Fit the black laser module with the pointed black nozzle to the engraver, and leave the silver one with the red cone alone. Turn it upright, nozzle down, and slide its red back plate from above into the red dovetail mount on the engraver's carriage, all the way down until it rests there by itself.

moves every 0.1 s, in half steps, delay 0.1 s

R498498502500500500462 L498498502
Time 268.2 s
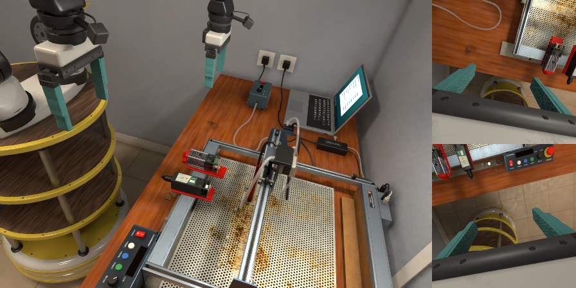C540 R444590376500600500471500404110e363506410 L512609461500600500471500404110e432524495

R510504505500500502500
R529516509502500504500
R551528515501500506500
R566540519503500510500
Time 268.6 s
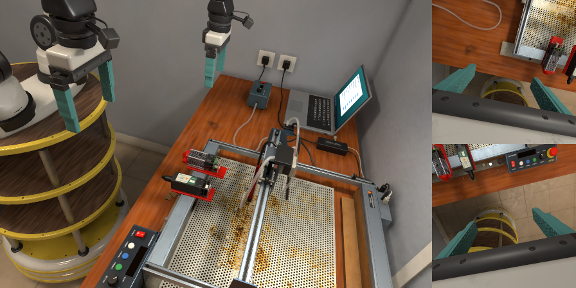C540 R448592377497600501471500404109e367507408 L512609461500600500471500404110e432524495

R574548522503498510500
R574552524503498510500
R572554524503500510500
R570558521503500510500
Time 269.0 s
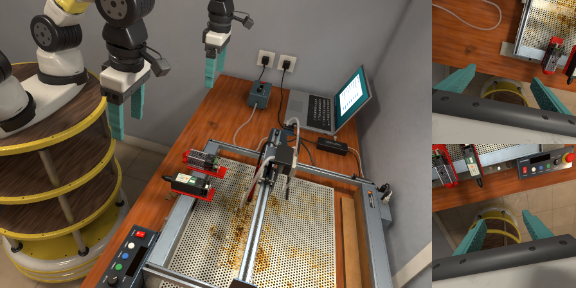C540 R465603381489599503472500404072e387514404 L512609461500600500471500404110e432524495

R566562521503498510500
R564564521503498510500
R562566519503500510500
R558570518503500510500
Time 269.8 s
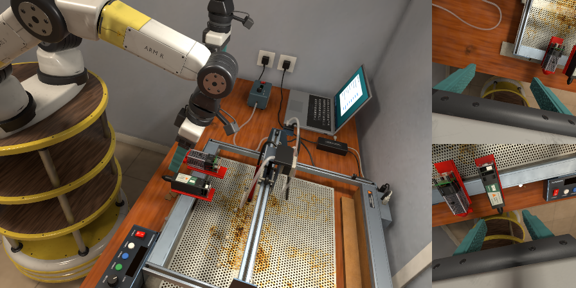C540 R492633389470595508473500404072e426547402 L512609461500600500471500404110e431523495

R520552504501500508500
R512540501501498506500
R504524500
hold
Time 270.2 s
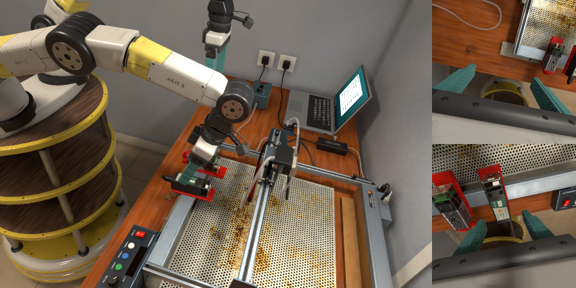C540 R497644389464593509474500403072e436564403 L512609461500600500471500404110e431523495

R498498502500500500500
hold
hold
hold
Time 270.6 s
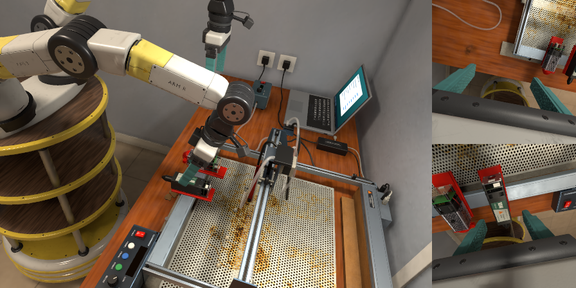C540 R497644389464593509474500403072e436566403 L512609461500600500471500404110e431523495

hold
R496498500
R494498499
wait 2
R496502502
R499524506
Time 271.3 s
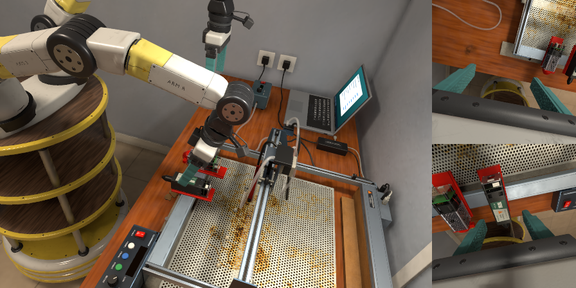C540 R497644389464593509474500403072e436565403 L512609461500600500471500404110e432523495

R501546508
R499556506
R498554502
R498542500
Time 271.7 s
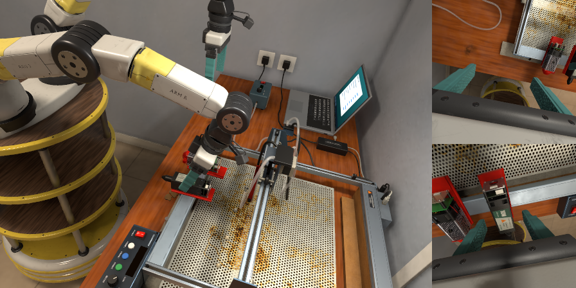C540 R497653390464593509474500403072e438569403 L512609461500600500471500404110e432523495

R498526502
R498510502
hold
hold
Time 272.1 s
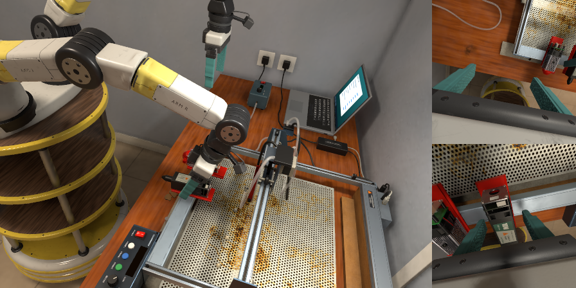C540 R497660390464593509474500403072e438572403 L512609461500600500471500404110e431523495

R498498500500500500460
R498498500500500500460
R496500500500500500460
R496498502
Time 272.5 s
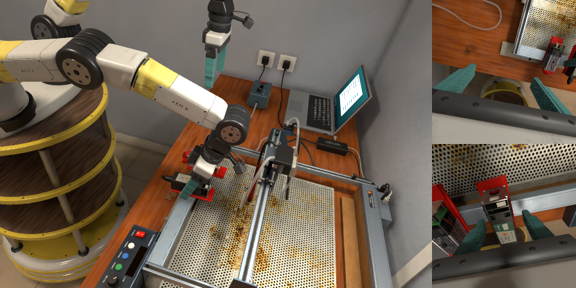C540 R497660390464593509474500403072e439572403 L512609461500600500471500404110e431523495

R496498502500500500460
R498498502500500500462
hold
hold
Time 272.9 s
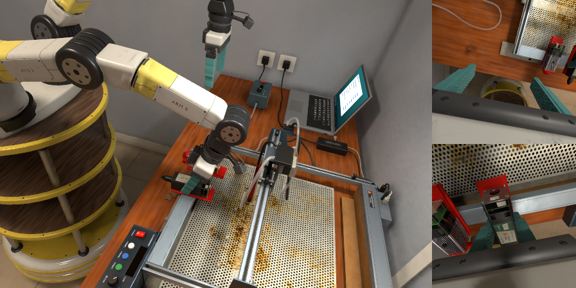C540 R497660390464593509474500403037e439572403 L512609461500600500471500404110e431523495

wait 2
R496486500
R498474500500500498500
R500466500497500488500
R502464500494500479500
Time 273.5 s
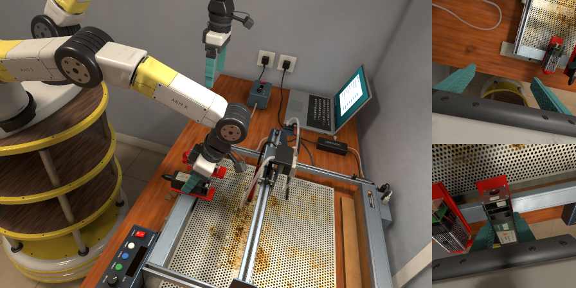C540 R497657390464593509474500403037e438571402 L512609461500600500471500404110e432523495

R504458498493500471500
R508458497491500467500
R513458495490500465500
R519460496490500465500
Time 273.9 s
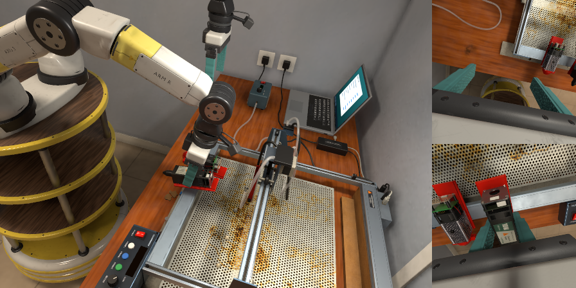C540 R499650390483599504474500403037e428551402 L512609461500600500471500404110e432523495

R523462494490500465500
R525464491492502465500
R527466489492502465500
R531466487490500465500
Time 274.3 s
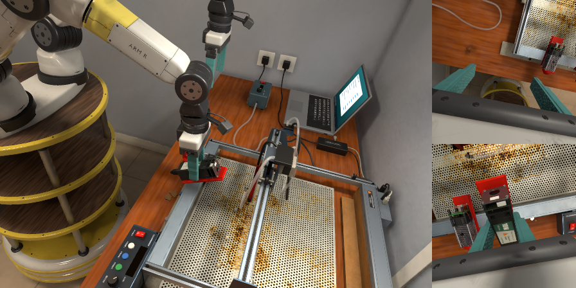C540 R504642388510599496473499404037e418536404 L512609461500600500471500404110e432524495

R533468487490500465500
R534470485490500465500
R536472486490500465500
R536474486490500465500
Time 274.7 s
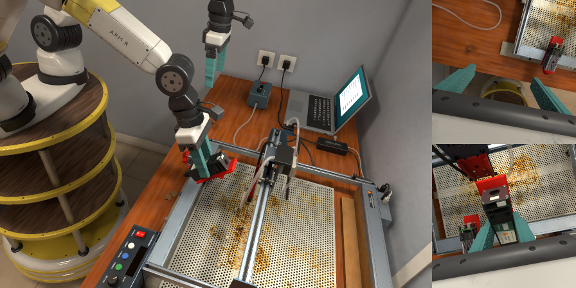C540 R512636385536593489473499404037e411529406 L512609461500600500471500404110e432524495

R534476485490500463500
R533476487490502463500
R531478487492502465500
R531482489492500465500
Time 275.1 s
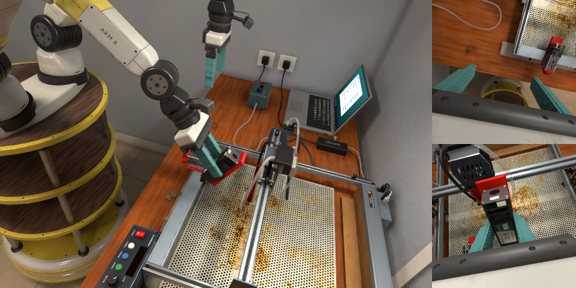C540 R520631382559578482472499404037e409526411 L512609461500600500471500404110e432524495

R527484489490500465500
R523482492490500465500
R519482494490502463500
R515484493490502465500e539530546
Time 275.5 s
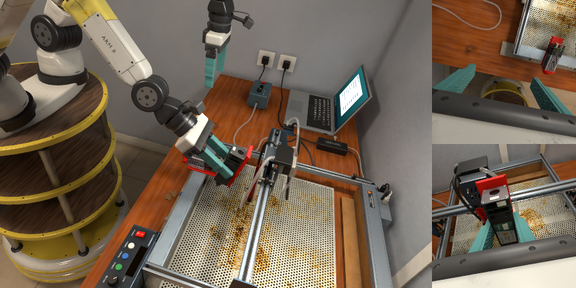C540 R526628379577559477472500404037e413527420 L512609461500600500471500404110e432524495

R509488495491500471500
R504490498492500477500
R500494498
R498496500498500496500
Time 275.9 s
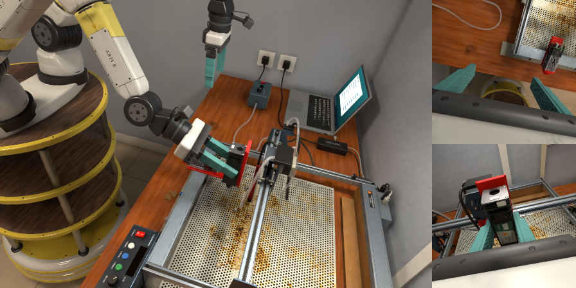C540 R529626378588539474472500404037e419532427 L512609461500600500471500404110e432523495

hold
hold
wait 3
R500496502
hold
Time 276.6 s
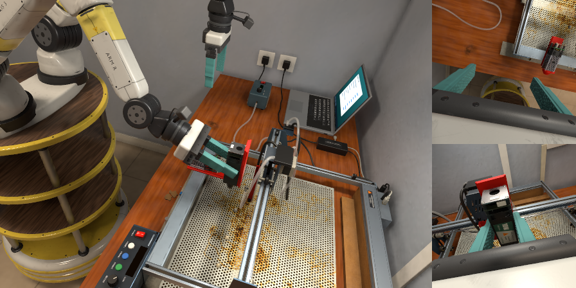C540 R529626378589538473472500404037e420532427 L512609461500600500471500404110e432523495

hold
R498498500
hold
R507492509502500498500
R522482524506502497500
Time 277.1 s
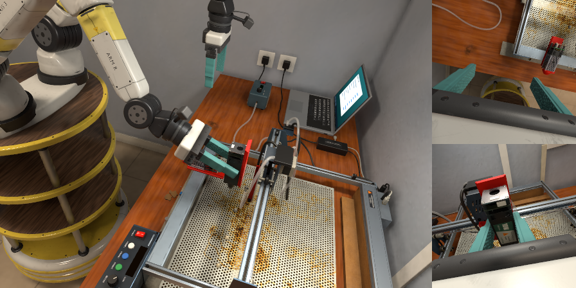C540 R529626378589538473471500404037e420532427 L512609461500600500471500404110e432523495

R529478531508502497500
R529484527506500497500
R524492517504500496500
R519498510504500498500
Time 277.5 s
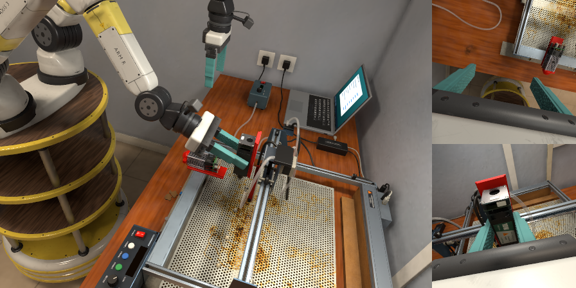C540 R536622384589537475471505404037e420533429 L512609461500600500471500404110e432523495

R513502507504500498500
R508506503
R504508502
R500506502
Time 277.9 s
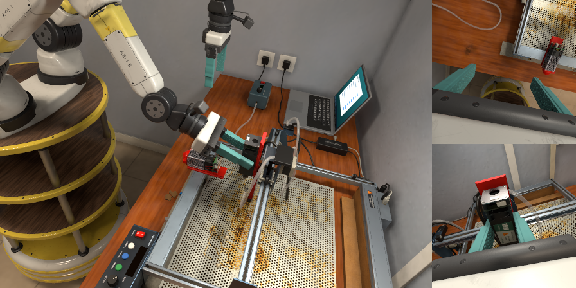C540 R539624385590537475471508405037e422535429 L512609461500600500471500404110e432523495

R500502500
R500502500
R502502498
R500496496
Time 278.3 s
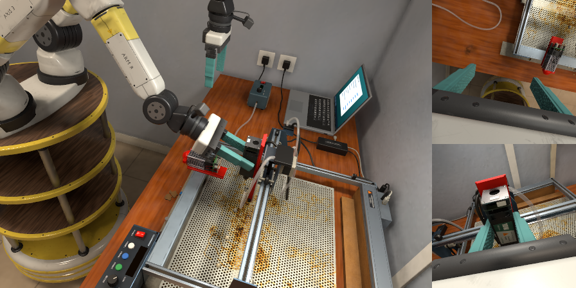C540 R540625385590537475471508405037e423536429 L512609461500600500471500404110e432523495

R496498496
R496502500496500500500
R498504504492500501500
R499506506490500503500
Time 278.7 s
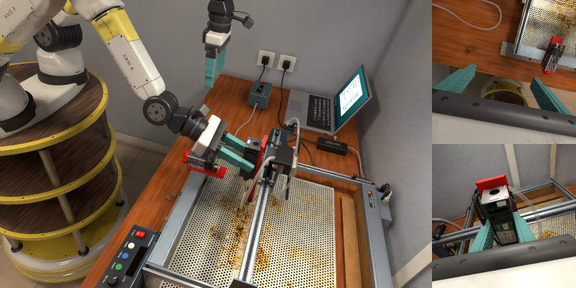C540 R540626385589537475471506405037e424536429 L512609461500600500471500404110e432523495

R499504506492500501500
hold
R496496500498500500500
hold
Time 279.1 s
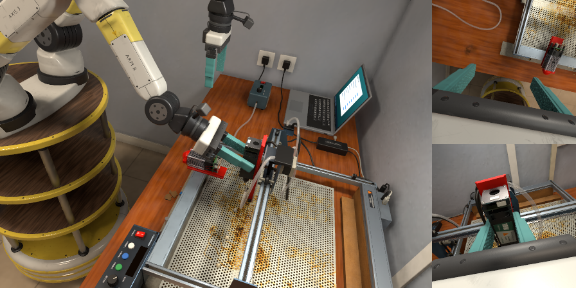C540 R540627386589537473471501404037e425538433 L512609461500600500471500404110e432523495

hold
R498498500
R498500500
R498516500
R498534502
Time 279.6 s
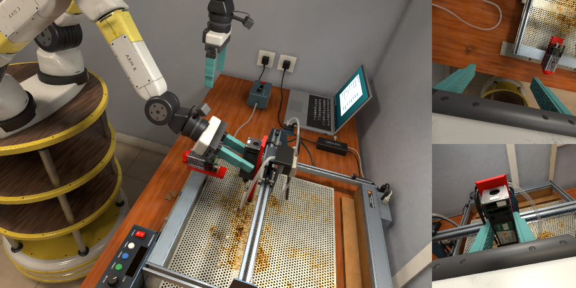C540 R540628385589537473471501404037e425538433 L512609461500600500471500404110e432523495

R498550502e531540509
R498556500
R498552500
R496544500
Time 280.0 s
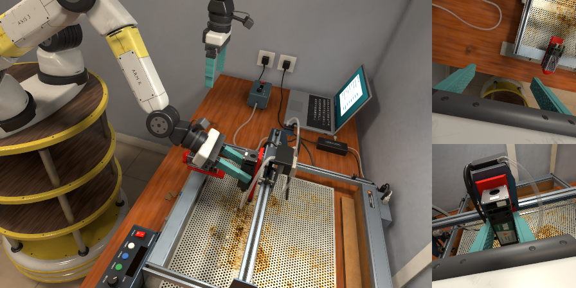C540 R540639385589537473471501404037e430545434 L512609461500600500471500404110e432523495

R496532502
R498520502
R498512500
R498506500
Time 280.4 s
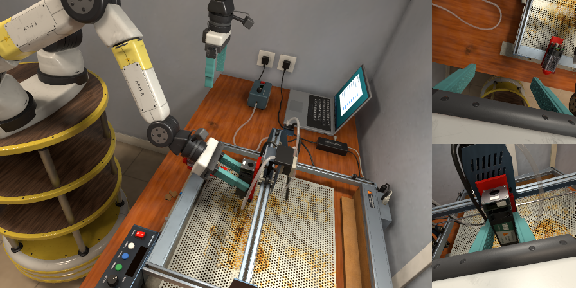C540 R540646386589537473471501404037e434550434 L512609461500600500471500404110e432523495

hold
hold
R498504500500500502525
hold
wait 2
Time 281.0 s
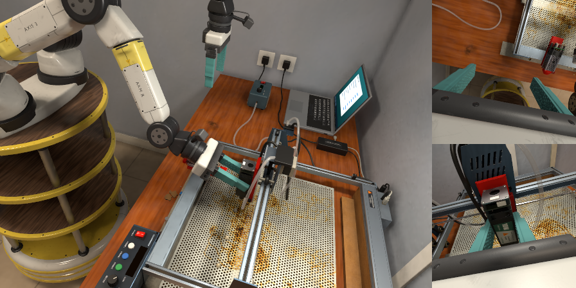C540 R540646386589536473471501404037e434551434 L512608461500600500471500404110e432524495

hold
hold
R494496501
R481492504
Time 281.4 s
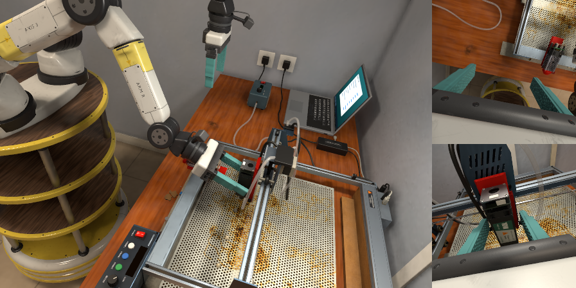C540 R540647385589537473471500404062e434551434 L512609461500600500471500404110e432524495

R467486509
R444476516
R427468523
R423456522
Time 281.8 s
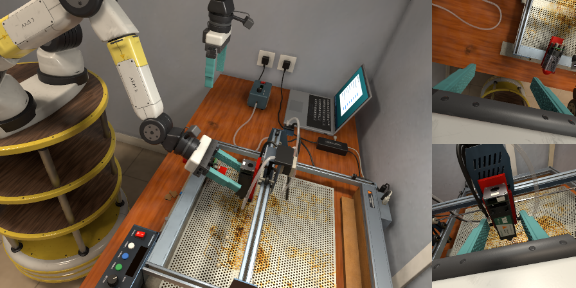C540 R533644388589537473471500404062e431546435 L512609461500600500471500404110e432523495

R429452521e456446516
R444458516
R461466512
R479480504
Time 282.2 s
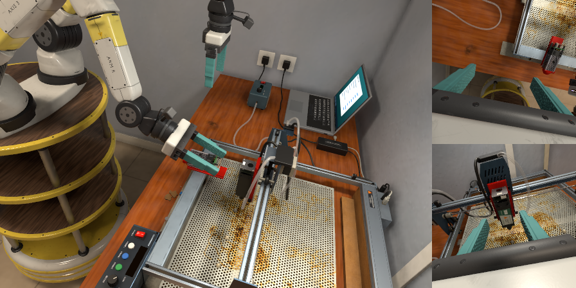C540 R518635392589537473471500404062e421534438 L512608461500600500471500404110e432524495

R492494501
hold
hold
hold
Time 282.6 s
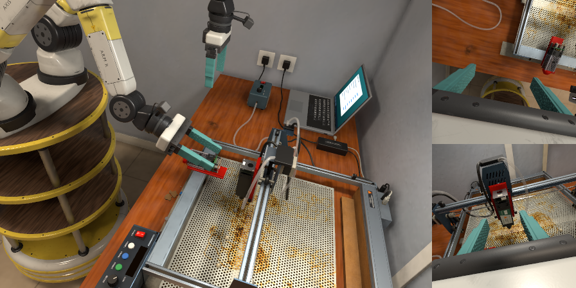C540 R516633393589537473471500404062e419531438 L512609461500600500471500404110e432524495

hold
hold
hold
hold
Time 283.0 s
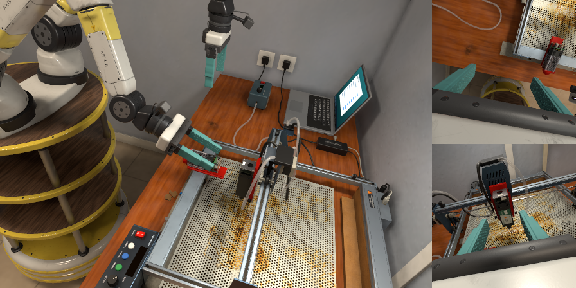C540 R516633393589537473471500404062e419531438 L512609461500600500471500404110e432524495

hold
hold
hold
hold
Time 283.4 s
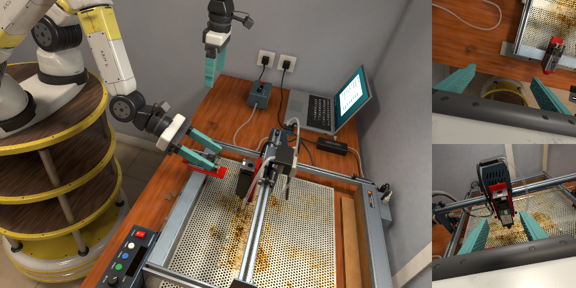C540 R516633393589537473471500404062e419531438 L512609461500600500471500404110e432524495

done
